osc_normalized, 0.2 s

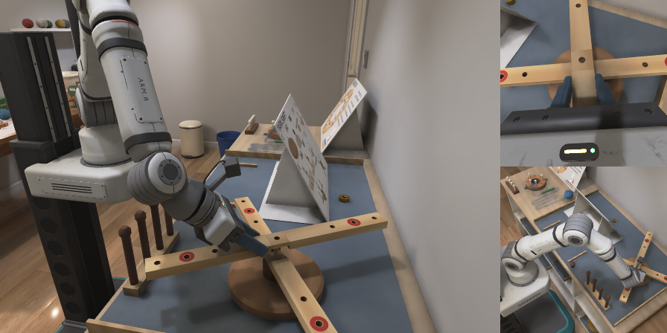R 569 -309 118, 62 37 -69, 50 -86 -1, 35. Base. Camera 663 -793 480, -20 90 -39, 98 21 -1

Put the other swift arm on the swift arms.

[0.000, 0.001, -0.040, 0.000, 0.000, 0.000, 0.57, 0.000, 0.000, 0.000]
